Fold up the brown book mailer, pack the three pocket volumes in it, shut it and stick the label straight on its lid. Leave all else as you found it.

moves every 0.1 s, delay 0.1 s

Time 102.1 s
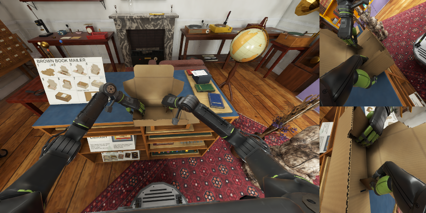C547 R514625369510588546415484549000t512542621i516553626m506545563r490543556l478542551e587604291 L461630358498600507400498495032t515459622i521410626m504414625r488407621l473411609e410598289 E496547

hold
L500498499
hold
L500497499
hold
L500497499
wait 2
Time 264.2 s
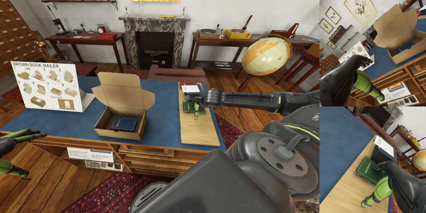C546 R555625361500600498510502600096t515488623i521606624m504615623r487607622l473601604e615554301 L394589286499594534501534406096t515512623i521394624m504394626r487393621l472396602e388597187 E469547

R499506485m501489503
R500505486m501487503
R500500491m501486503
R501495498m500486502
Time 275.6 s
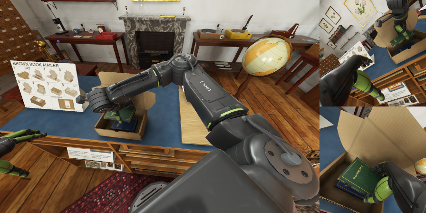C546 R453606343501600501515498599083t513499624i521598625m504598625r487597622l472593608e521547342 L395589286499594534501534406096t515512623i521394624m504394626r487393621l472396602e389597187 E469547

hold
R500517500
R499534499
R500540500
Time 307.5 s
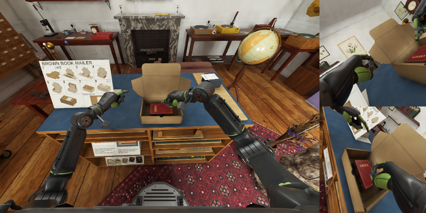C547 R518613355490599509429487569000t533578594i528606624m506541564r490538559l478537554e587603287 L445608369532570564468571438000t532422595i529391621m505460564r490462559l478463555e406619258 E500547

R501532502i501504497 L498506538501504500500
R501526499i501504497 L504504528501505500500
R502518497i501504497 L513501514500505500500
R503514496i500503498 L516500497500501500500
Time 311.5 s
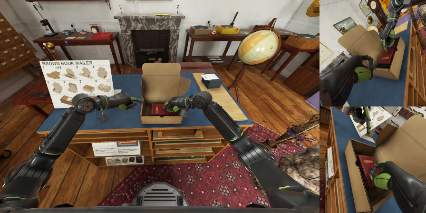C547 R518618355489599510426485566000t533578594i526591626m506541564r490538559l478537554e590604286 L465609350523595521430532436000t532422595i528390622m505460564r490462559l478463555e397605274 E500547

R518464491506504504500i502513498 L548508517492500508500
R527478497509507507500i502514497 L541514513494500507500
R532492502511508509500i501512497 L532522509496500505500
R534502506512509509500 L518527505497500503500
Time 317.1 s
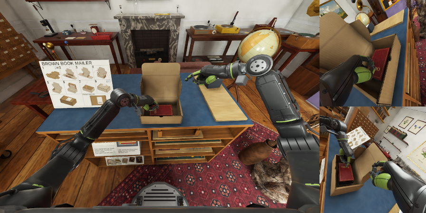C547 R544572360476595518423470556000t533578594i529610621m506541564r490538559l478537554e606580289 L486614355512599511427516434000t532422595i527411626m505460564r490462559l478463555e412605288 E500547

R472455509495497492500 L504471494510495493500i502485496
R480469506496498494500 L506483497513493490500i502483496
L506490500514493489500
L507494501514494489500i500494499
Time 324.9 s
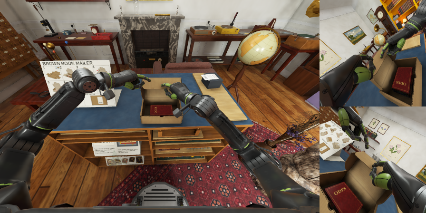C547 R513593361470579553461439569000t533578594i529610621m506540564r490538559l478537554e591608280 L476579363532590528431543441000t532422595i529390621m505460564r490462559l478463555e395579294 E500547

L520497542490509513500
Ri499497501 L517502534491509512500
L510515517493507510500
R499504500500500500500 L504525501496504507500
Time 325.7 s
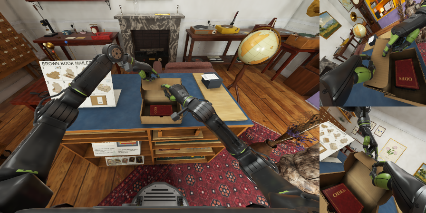C547 R511596361468572562468430564000t533578594i529608622m506540564r490538559l478537554e586616271 L483585377513599507416515448000t532422595i528387620m505460564r490462559l478463555e412571308 E500547

R497524479506504502500 L499510470500501501500
R498525479504503501500 L499512469500503501500i502505502
R500527480502501501500i499498501 L499516471500504500500i502504502
R501527482501499500500 L499519473500504500500i502505502
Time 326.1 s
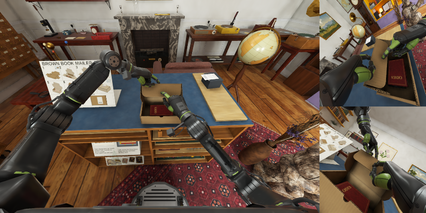C547 R510605353468564570473423558000t533578594i529610621m506540564r490538559l478537554e582624255 L483588366513599508415515450000t532422595i528387620m505460564r490462559l478463555e405576303 E500547

R502528485499497499500 L499523475500504499500i502506502
R502527488497495498500 L499525478500503499500i501507503
R503527491496494497500 L499527480500501498500i501507503
R503526492495494497500 L499528481501499497500
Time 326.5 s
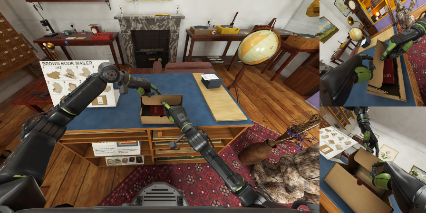C547 R510615346464565567469424557000t533578594i529608622m506540564r490538559l478537554e587624248 L483597357515598508413518454000t532422595i530389621m505460564r490462559l478463555e400583297 E500547

R503526494495494497500i499501500 L499530482502498496500i500506502e485514480
R503523495495494497500i499502499 L499529485502498496500
R506512489496495497500i499503499 L499519491i499505502
R511500482497496498500 L499510496501499499500i499506502
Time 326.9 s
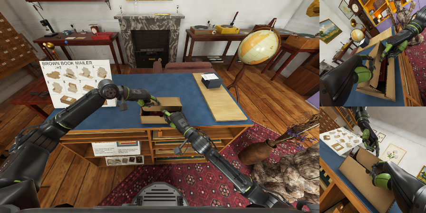C547 R511624342461570560461429558000t533578594i529605623m506540564r490538559l478537554e595619248 L483607350521597511415524452000t532422595i530390621m505460564r490462559l478463555e395588289 E500547

R518491478497497498500i499506498 L500512496i499506502
R526485479497496498500i499506498 L500519494
R534481486496495497500i500503499 L500522494500500500500i499505501
R540479494495495495500i501499500 L499521495501500499500i499504501
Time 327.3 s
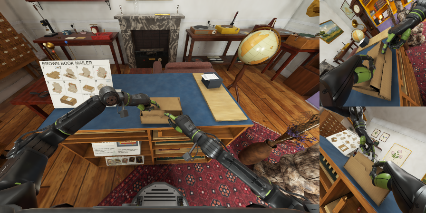C547 R520619333459574554456432559000t533578594i528612621m506540564r490538559l478537554e611606245 L483613348522597512416525452000t532422595i529392622m505460564r490462559l478463555e394591286 E500547

R543478501494495494500 L499518496
R542479505493494495500 L499514497i499502501
R535482505495496496500 L499510499
R527487504496497497500 L499508499i500501500
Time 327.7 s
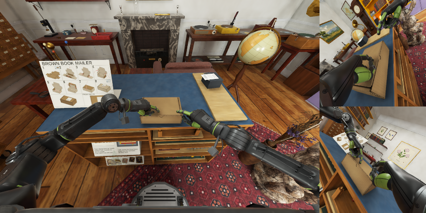C547 R538609334461581544446441561000t533578594i529610621m506540564r490538559l478537554e628577249 L483619347523596513416526452000t532422595i528393622m505460564r490462559l478463555e393594283 E500547

R521490502497497497500 L499506499i500501500
R520490503497498497500 L499507499i500501500
R515493502498499498500 L499507499
R507497501
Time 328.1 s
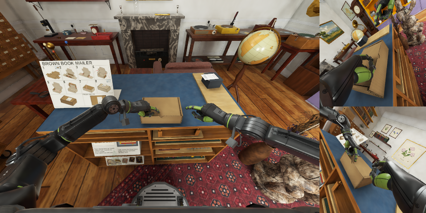C547 R548605335464584539442446562000t533578594i529610621m506540564r490538559l478537554e631562249 L483621347524596514416528452000t532422595i528390621m505460564r490462559l478463555e393594283 E500547

L500505499
hold
L500499499i500504502
L500488499
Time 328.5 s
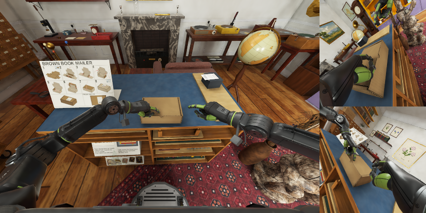C547 R549604335464585539442447562000t533578594i529610621m506540564r490538559l478537554e631562249 L483621347524596514417528452000t532422595i528390621m505460564r490462559l478463555e393594283 E500547

L497478502
L491472505500499500500i500499500
L481476510501498499500i500497499
L470482517501496498500
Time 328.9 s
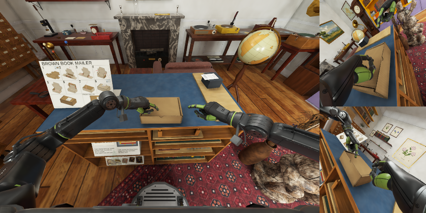C547 R548604335463585539442447562000t533578594i529610621m506540564r490538559l478537554e631562249 L480612349523596513417527451000t532422595i528392622m505460564r490462559l478463555e391590284 E500547

L464486521502495498500
L463488522502495498500
L471491517501497498500
L486495508
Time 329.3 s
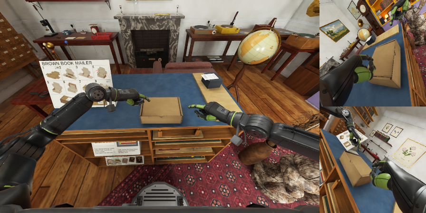C547 R548604335464585539442447562000t533578594i529610621m506540564r490538559l478537554e631562249 L466606358525595517421530447000t532422595i528391622m505460564r490462559l478463555e387586282 E500547

hold
hold
hold
hold
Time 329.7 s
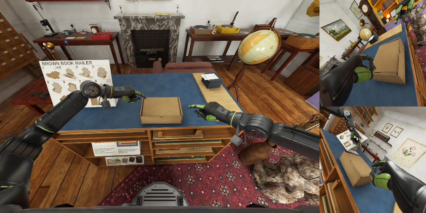C547 R548604335464585539442447562000t533578594i529610621m506540564r490538559l478537554e631562249 L464605359526595517421531446000t532422595i528391622m505460564r490462559l478463555e387586282 E500547

hold
L500502499
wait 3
Rt499498502i499500500
Rt499485515i496499501m500501502
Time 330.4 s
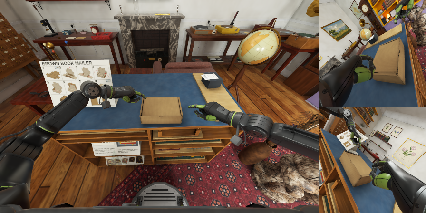C547 R548604335464585539442447562000t533578595i529610621m506540564r490538559l478537554e631562249 L464605359526595517421531446000t532422595i528391622m505460564r490462559l478463555e387586282 E500547

Rt493453531i491498502m500502505r500500502l501500501
Rt488427527i489496502m500503508r500501503
Rt486433513m501501506r500502506l501501504
Rt488454499i495498501m500502505
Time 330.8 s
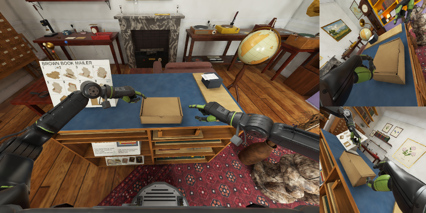C547 R548604335464585539442447562038t524521627i518607623m506542570r490538561l479537555e631562249 L464605359526595517421531446000t532422595i528391622m505460564r490462559l478463555e387586282 E500547

Rt493478496
Rm500501502
Rr500501501l500501501
hold
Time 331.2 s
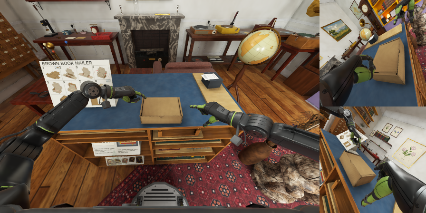C547 R548604335464585539442447562071t515489623i515606623m506543574r490540565l479539559e631562249 L464605359526595517421531446000t532422595i528391622m505460564r490462559l478463555e387586282 E500547

Rt500499500
R502500502501502501500t500511501i500483502
R507499508502507502500
R510499513503511503500t500514501i500486501
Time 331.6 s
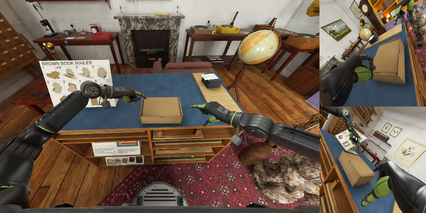C547 R550604337464584542445445563057t515495624i515592626m506543574r490540566l478539559e631563248 L464605359526595517421531446000t532422595i528391622m505460564r490462559l478463555e387586282 E500547

R513499516503514504500i500489500
R515498518504516505500i500489500
R517498520505517506500t500503498i500489499e491537491
R518498521506518506500t500509500i500489500e487543492
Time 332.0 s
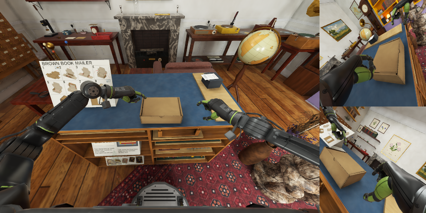C547 R556603345469578554464438570041t515505625i515578625m506543574r490540566l478539559e629575245 L464605359526595517421531446000t532422595i528391622m505460564r490462559l478463555e387586282 E500547

R518498522506518505500t500511500i500495500
R517497522506518505500t500511500i500496500 L499501499
R516498521505518506500t500510500i500497500
R515498521505518506500t500499500i500498500
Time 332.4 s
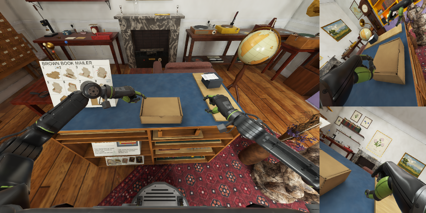C547 R564601355478571567489430571025t515518625i515572625m506543574r490540566l478539559e621594244 L464605359526595517421531446000t532422595i528391622m505460564r490462559l478463555e387586282 E500547

R515498521505518505500t500510498i501486497m500500498r500500499l501500499
R515498522505518505500t500505500i500499500m500501500r500500501l501500500
R515498522505517505500t501515497i502488497m500500499r500500499l500500499
R515497522505517505500t500500501i499506501m500500501r500500501l500500501
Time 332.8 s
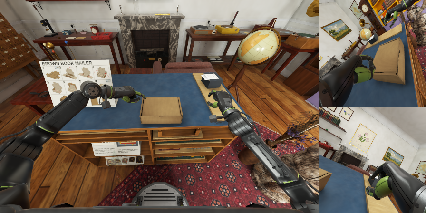C547 R572600365491565576512425565013t515526624i516565624m506544573r490540566l479539559e607610248 L464605359526595517421531446000t532422595i528391622m505460564r490462559l478463555e387586282 E500547

R516497521505518505500
R515497522506518505500e460522521
R515497522506518505500
R516498522505517506500t500499500
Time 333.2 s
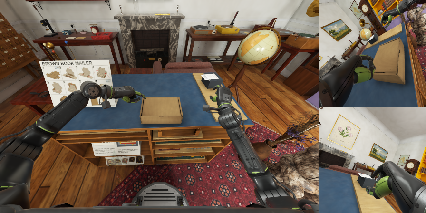C547 R579598375507558581534422553017t515524625i515570625m506543574r490540567l479539560e590620256 L464605359526595517421531446000t532422595i528391622m505460564r490462559l478463555e387586282 E500547

R516498522505517506500
R516498522505518505500
R515498523505518505500e462501531
R514498523505518505500e476493533
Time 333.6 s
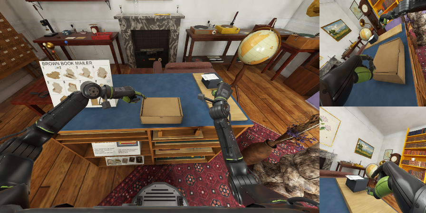C547 R587597385523554581552423536018t515523625i515570625m506543574r490540567l479539560e573623267 L464606359526595517421531446000t532422595i528391622m505460564r490462559l478463555e387586282 E500547

R515497523505517506500e489486534
R516497523505517506500e497480535
R516497523505518505500e495477537
R516497523505518505500e494474538
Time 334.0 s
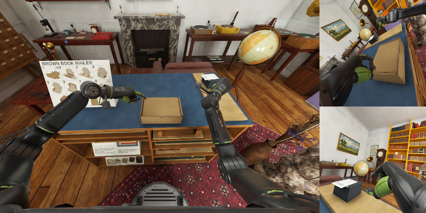C547 R594595395539550577565426515018t515523625i515570625m506543574r490540567l479539560e570616282 L464605359526595517421531446000t532422595i528391622m505460564r490462559l478463555e387586281 E500547

R511498516504513504500e496478529
R506498506
hold
R501501498
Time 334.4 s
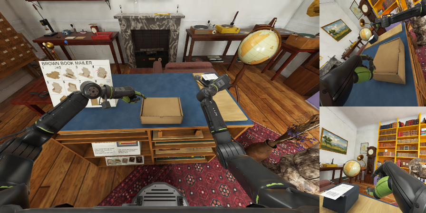C547 R598594399546549574569428504018t515523625i515570625m506543574r490540567l479539560e569611289 L464605359526595517421531446000t532422595i528391622m505460564r490462559l478463555e387586281 E500547

hold
B504500503
B515499511
B527499521
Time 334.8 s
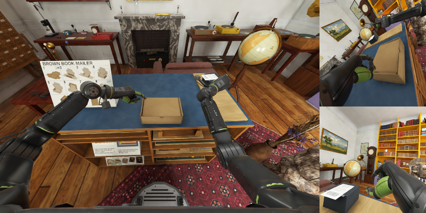C546 R598594400546549574569428504018t515523625i515570625m506543574r490540567l479539560e569611291 L464605360526595518421531447000t532422595i528391622m505460564r490462559l478463555e387586283 E500547

B534499525
B531499522
B519499514
hold
